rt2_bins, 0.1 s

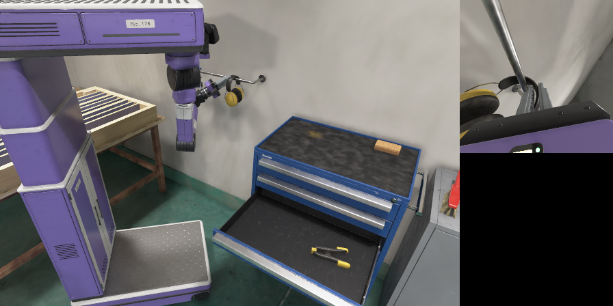R 595 404 495, 87 3 49, -46 -33 83, 13. Camera 269 -1270 1015, 17 84 -52, 98 -19 1

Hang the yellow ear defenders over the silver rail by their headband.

0 128 128 127 128 128 128 255
